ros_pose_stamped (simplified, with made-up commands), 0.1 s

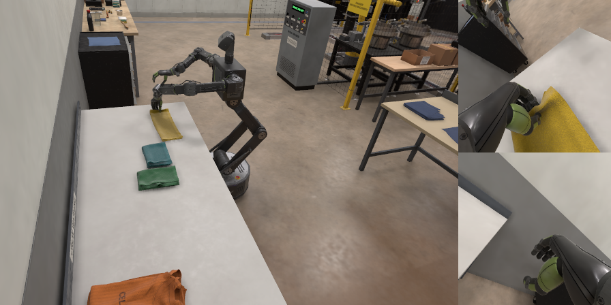R 494 -347 954, 50 -7 -86, 85 -13 50, 47, tips 15 16 124, 21 78 125, 4 78 125, -13 78 122, -27 80 110. L 530 -81 835, 0 17 -99, -4 99 17, 8, tips 16 -38 121, 21 -62 124, 4 -62 123, -13 -62 121, -28 -63 109. Base. Camera 835 2081 2001, -32 -75 -58, -94 34 8
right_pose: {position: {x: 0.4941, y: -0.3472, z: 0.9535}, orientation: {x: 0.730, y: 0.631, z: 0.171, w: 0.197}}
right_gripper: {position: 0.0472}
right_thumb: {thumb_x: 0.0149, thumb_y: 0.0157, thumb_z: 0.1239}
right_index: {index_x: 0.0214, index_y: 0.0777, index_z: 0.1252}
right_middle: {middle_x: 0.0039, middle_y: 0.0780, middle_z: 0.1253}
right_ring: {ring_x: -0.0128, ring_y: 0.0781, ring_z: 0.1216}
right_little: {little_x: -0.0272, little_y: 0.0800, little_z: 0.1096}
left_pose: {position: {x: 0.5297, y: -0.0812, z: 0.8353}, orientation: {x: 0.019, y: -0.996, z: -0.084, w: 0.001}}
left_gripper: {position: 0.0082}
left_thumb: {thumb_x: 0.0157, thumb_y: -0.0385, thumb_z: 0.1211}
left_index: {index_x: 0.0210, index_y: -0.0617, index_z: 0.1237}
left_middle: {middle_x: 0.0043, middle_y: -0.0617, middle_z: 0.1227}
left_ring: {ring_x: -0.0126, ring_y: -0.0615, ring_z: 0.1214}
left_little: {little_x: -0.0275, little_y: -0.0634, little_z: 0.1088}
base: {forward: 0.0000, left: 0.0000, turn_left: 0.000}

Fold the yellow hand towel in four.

right_pose: {position: {x: 0.4944, y: -0.3471, z: 0.9534}, orientation: {x: 0.731, y: 0.631, z: 0.171, w: 0.197}}
right_gripper: {position: 0.0475}
right_thumb: {thumb_x: 0.0150, thumb_y: 0.0154, thumb_z: 0.1239}
right_index: {index_x: 0.0214, index_y: 0.0770, index_z: 0.1252}
right_middle: {middle_x: 0.0039, middle_y: 0.0781, middle_z: 0.1253}
right_ring: {ring_x: -0.0127, ring_y: 0.0774, ring_z: 0.1216}
right_little: {little_x: -0.0272, little_y: 0.0794, little_z: 0.1096}
left_pose: {position: {x: 0.5294, y: -0.0773, z: 0.8312}, orientation: {x: 0.018, y: -0.995, z: -0.094, w: 0.001}}
left_gripper: {position: 0.0000}
left_thumb: {thumb_x: 0.0169, thumb_y: -0.0493, thumb_z: 0.1173}
left_index: {index_x: 0.0205, index_y: -0.0539, index_z: 0.1217}
left_middle: {middle_x: 0.0043, middle_y: -0.0604, middle_z: 0.1228}
left_ring: {ring_x: -0.0126, ring_y: -0.0604, ring_z: 0.1214}
left_little: {little_x: -0.0275, little_y: -0.0627, little_z: 0.1088}
